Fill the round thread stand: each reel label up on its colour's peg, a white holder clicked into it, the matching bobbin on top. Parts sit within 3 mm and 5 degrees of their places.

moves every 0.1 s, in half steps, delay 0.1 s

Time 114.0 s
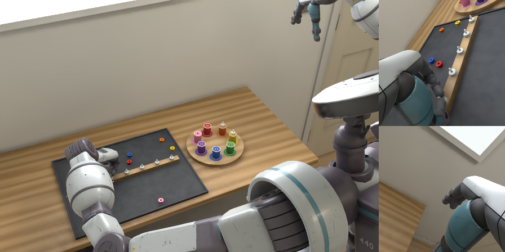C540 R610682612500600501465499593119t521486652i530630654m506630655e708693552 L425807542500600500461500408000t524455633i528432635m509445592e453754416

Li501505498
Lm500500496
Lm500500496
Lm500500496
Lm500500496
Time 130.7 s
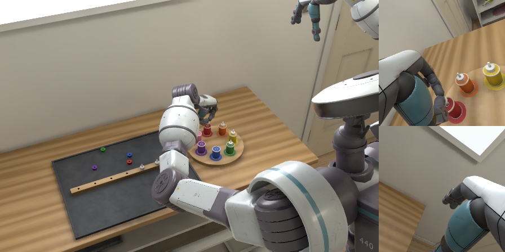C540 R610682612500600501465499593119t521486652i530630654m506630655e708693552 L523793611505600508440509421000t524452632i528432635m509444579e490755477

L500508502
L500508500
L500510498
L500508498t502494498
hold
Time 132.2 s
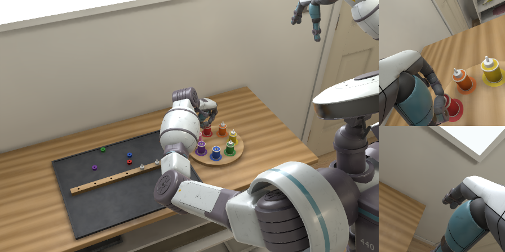C540 R610682612500600501465499593119t521486652i530630654m506630655e708693552 L523797611505599509440510421000t525452632i528432634m509444579e491756476

L502526500
L502518500
L500508500
L500500500
L502492500
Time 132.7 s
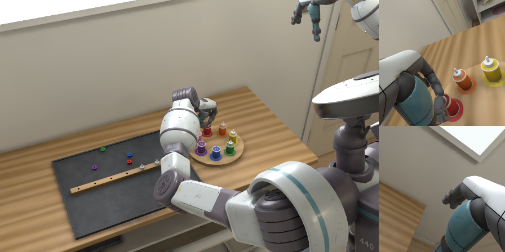C540 R610682612500600501465499594119t521486652i530630654m506630655e708693552 L523797611505600508440509421000t525452632i528432635m509444579e491756476

L502492500
hold
L500498500
hold
hold
L500504500
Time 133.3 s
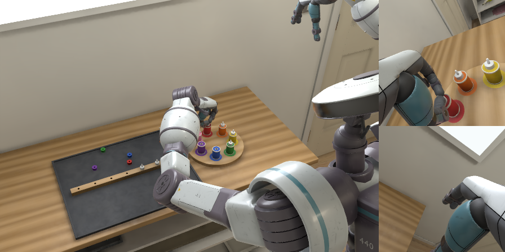C540 R610682612500600501465499593119t521486652i530630654m506630655e708693552 L523795611505600508440509421000t525452633i528432635m509444579e491756477

L500508500t500496498i500505498
Lt500499499i500502499
Lt500501500i500499500
hold
Lt500501500i500499500
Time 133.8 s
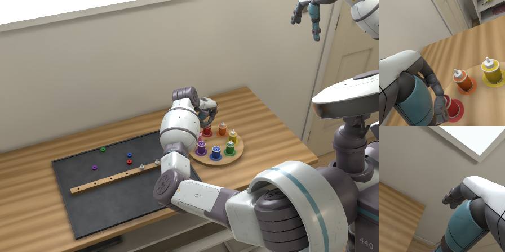C540 R610682612500600501465499593119t521486652i530630654m506630655e708693552 L523796611505600508440509421000t524453633i528431635m509444579e491756476

Li500499500
Lt500503500i500497500
hold
Lm500501503
Lt501500500m500501507
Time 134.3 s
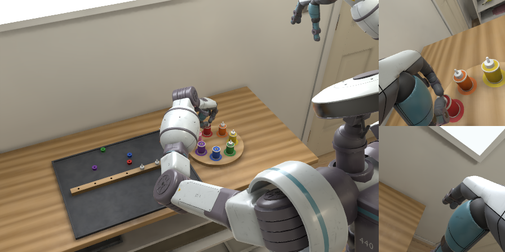C540 R610682612500600501465499593119t521486652i530630654m506630655e708693552 L523796611505600508440509421000t524456633i528428635m509444579e491756476

L500498500t500499500i499499500m500502509
L500480500498498502500t500500501m500501509
L496460496498494502500m499500506e482484500
L476452480498492502500m499499504e464484484
L448460458498492500500
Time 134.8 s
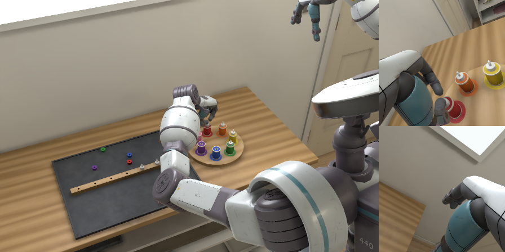C540 R610682613500600501465499593119t521486652i530630654m506630655e707693552 L523792611504600507441508420000t524456634i527427636m509447591e490755477

L426476440498494500500
L414490430498494500500
L410502428496494500500
L412508430496494500500
L414512432496494500500
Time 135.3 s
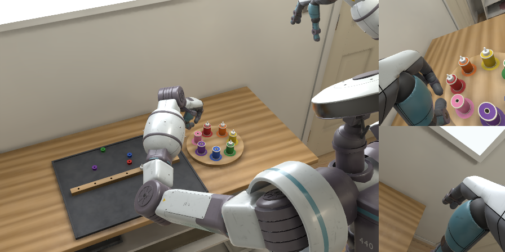C540 R610682612500600501464499593119t521486652i530630654m506630655e707693552 L502787594503600506447506416000t524456634i527427636m508446592e473756459

L414514430496494502500
L412516430496492502500
L414516430496492500500
L414520430496494500500e460496428
L414518430498494500500e462492428
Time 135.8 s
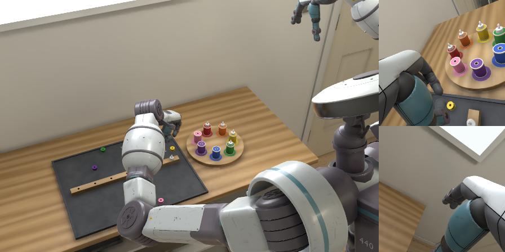C540 R610682612500600501465499593119t521486652i530630654m506630655e707693552 L480791576502600503452504412000t524456634i527427636m508446592e463757441

L412518430498494502500
L414518430496494502500
L422524434496494500500
L430526444496492500500
L452532462496492502500
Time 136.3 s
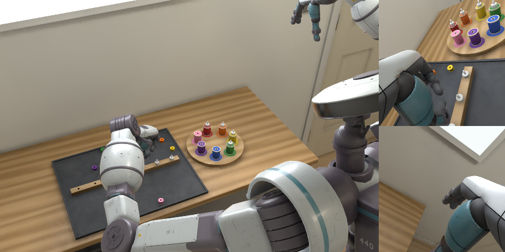C540 R610682612500600501465499593119t521486652i530630654m506630655e708693552 L459796559501600502457502410000t524456634i527427636m508446592e456756424

L472530480498494502500
L492524492
hold
hold
hold
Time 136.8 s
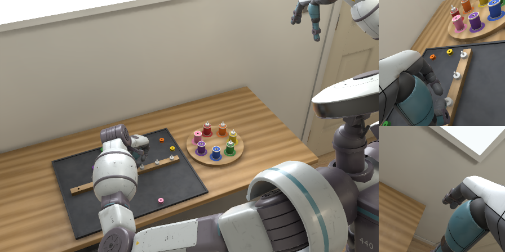C540 R610682613500600501465499594119t521486652i530630654m506630655e708693552 L453801555500600500460500408000t524456634i527427636m508446592e456756422

L502508500
L506516500
L506522500
L502522500
L500520500
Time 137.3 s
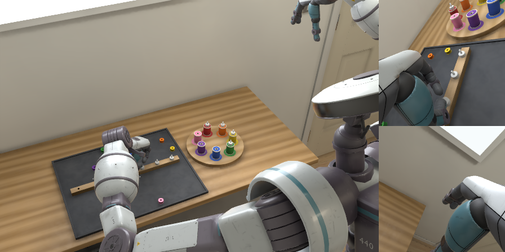C540 R610682612500600501465499593119t521486652i530630654m506630655e708693552 L454804555500600500460500408000t524456634i527427636m508446592e457758421

L500516500
L500508500
hold
L500502500t500498500i500502500
Lt500495500i501505500
hold
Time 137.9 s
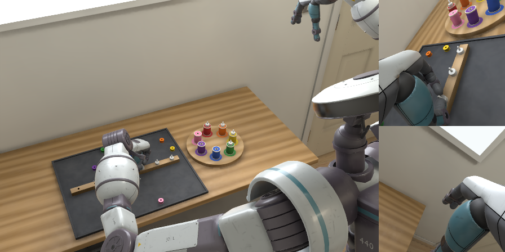C540 R610682612500600501465499593119t521486652i530630654m506630655e708693552 L454806555500600500460500408000t524455634i527428636m508446592e457758421

Lt500500499i501505500
Lt500500499i500501500
Lt501497498i500502499m500500499
Lt501493497i500503498m501500496
Lt501492496i501505497
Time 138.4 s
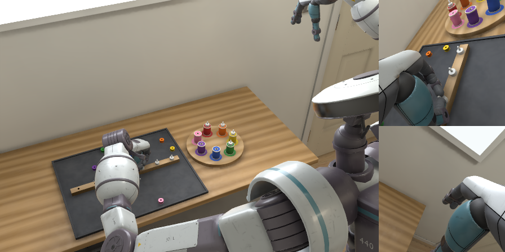C540 R610682612500600501465499593119t521486652i530630654m506630655e708693552 L454807555500600500460500408000t524454633i528432635m508446592e457758421

Lt501493497m500500496
Lm500500496
Lm500500496
Lm500500496
Lm500500496
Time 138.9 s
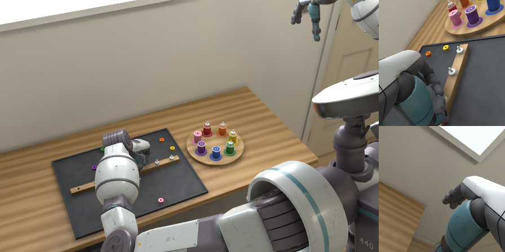C540 R610682612500600501465499593119t521486652i530630654m506630655e708693552 L454807555500600500460500408000t524452633i528432635m509446585e457758421

L500498500
L500480500m500500496
L502458502
L510432504502502500500
L526420504502502498500m500499499
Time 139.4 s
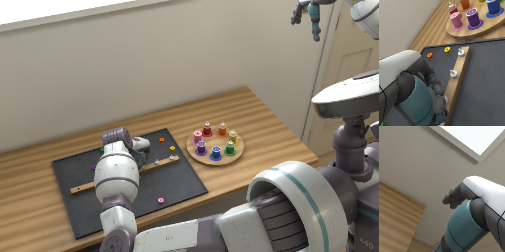C540 R610682612500600501465499593119t521486652i530630654m506630655e707693552 L454801556500600501460501408000t524452633i528432635m509446579e456756422

L556426512502502498500
L582444520502502498500
L600468526e508504524
L604478526502504500500
L608486526502504498500
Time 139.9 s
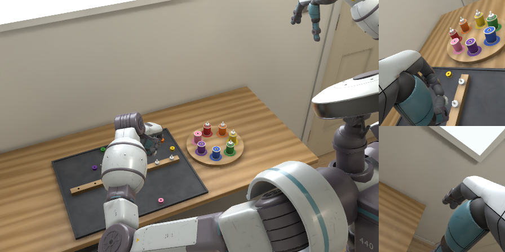C540 R610682612500600501465499594119t521486652i530630654m506630655e707693552 L472787559501600503459503409000t524452633i528432635m509445579e457756426

L608486526
L608486526502502498500
L608486526
L608490526502504498500
L608490526504504498500
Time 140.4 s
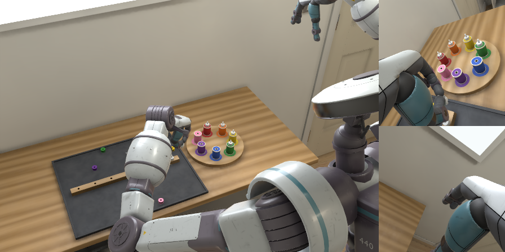C540 R610682612500600501465499594119t521486652i530630654m506630655e707693552 L500783566501600504457504410000t524452633i528432635m509445579e464760436

L608494526
L606498526502502498500
L592516522502502498500
L574538516502502498500
L542546508504502498500
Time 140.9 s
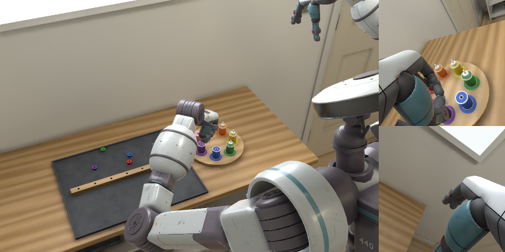C540 R610682613500600501465499594119t521486652i530630654m506630655e707693552 L526784572503600506455506411000t524452633i528432635m509445579e474766446

L516540504504502500500
L500524500
L500512500
hold
hold
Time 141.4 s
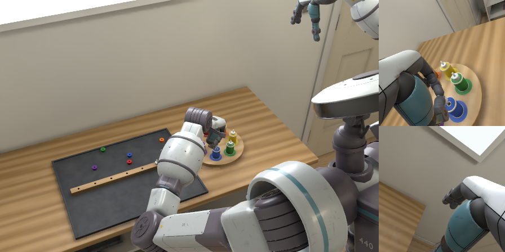C540 R610682612500600501465499593119t521486652i530630654m506630655e707693552 L530791573503600508454508412000t524452633i528432635m509445579e475769445

L502502498
L502504498
L502506500
L500506502
L500506502
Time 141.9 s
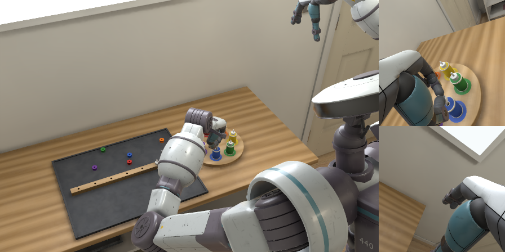C540 R610682612500600501465499593119t521486652i530630654m506630655e707693552 L530792573503600508454508412000t524452633i528432635m509445579e476769444

L500506502
L500506504
L500508504
L500510500
L500510498
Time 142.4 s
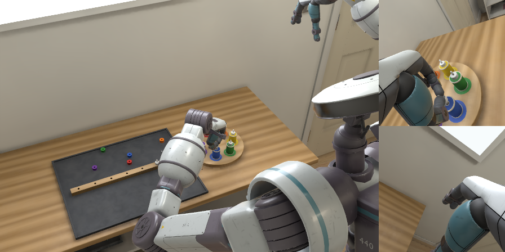C540 R610682612500600501465499593119t521486652i530630654m506630655e707693552 L530794574503600507454508412000t524452633i528432635m509445579e476770444

L500508498
hold
hold
L500512500
L500518500
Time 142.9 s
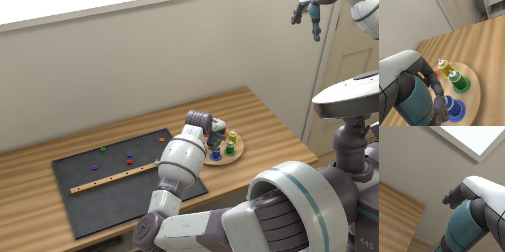C540 R610682612500600501465499593119t521486652i530630654m506630655e707693552 L530794573503600508454508412000t524452632i528432634m509445579e476770444

L500522498
L500524500
L500526500498500500500
L500530500
L500532500
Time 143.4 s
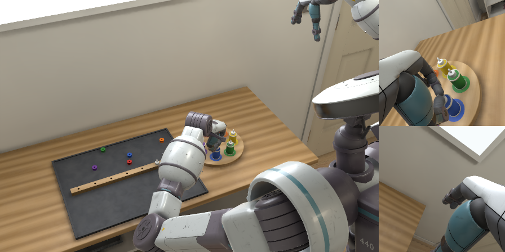C540 R610682612500600501465499593119t521486652i530630654m506630655e707693552 L530796573503600508454509412000t524452631i528431634m509445579e477771444

L500534500
hold
L500524498
L500516498
L500508500
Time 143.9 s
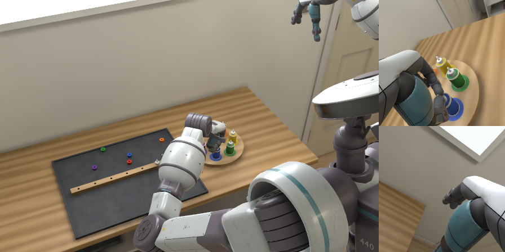C540 R610682612500600501465499594119t521486652i530630654m506630655e708693552 L530797573504600508454508412000t524452631i528431634m509445579e477771444

L500498500
L500492500
L500490500
hold
hold
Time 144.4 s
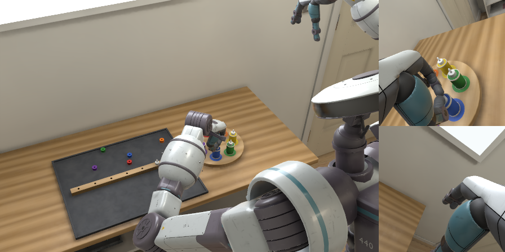C540 R610682612500600501465499593119t521486652i530630654m506630655e707693552 L530795573503600507454508412000t524452632i528432635m509445579e477770444

hold
L500506500
L500512500t501496498i501505498
Lt500499499i500502499
Lt500501500i500499500
